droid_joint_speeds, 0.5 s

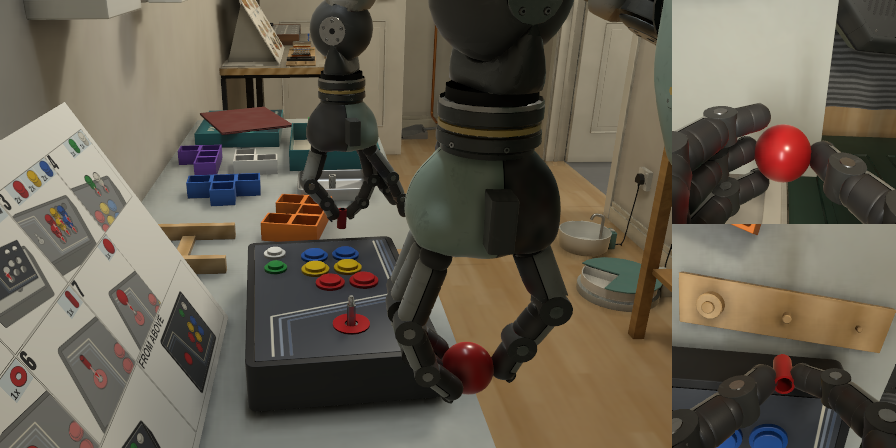R joints 117 36 -118 112 -71 16 -35, 497 -185 88, 0 1 -100, -96 -30 0, 6, tips 0 -13 144, 23 84 143, 0 11 146, -23 81 144. L joints -37 130 48 131 -71 25 164, 409 262 154, 0 1 -100, -100 -2 0, 29, tips 0 24 145, 23 -17 146, 0 -23 148, -23 -16 146. Torso joints 654. Base. Camera 491 629 404, 2 -92 -38, -100 -1 -1

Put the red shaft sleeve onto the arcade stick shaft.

[0.10, -0.54, 0.14, -0.16, 0.08, 0.24, 0.41, 1.00, 0.000, 0.000, 0.000, 0.000, 0.000, 0.000, 0.000, 0.000, 0.000, 0.000, 0.000, 0.000, 0.00, 0.00, 0.00, 0.00, 0.00, 0.00, 0.00, 0.89, 0.000, 0.000, 0.000, 0.000, 0.000, 0.000, 0.000, 0.000, 0.000, 0.000, 0.000, 0.000, 0.000, 0.000, 0.000, 0.000]
